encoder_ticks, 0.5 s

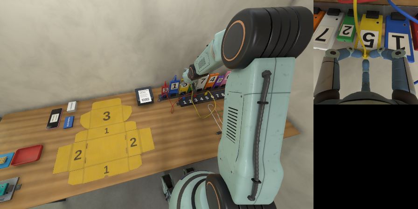R joints 14 28 107 -13 -1 -60, 592 -156 938, 58 -17 -79, 45 88 15, 19, tips 0 -18 133, 14 10 133, -15 9 132. Torso joints 270. Base. Camera 42 193 1509, 56 -14 -81, -24 -97 0
2206,2372,3271,1899,2034,1368,19,0,-18,133,14,10,133,-15,9,132,270,0,0,2048

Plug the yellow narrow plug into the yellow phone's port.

2267,2390,3295,1380,1857,1878,17,0,-17,133,14,8,132,-13,8,134,270,0,0,2048
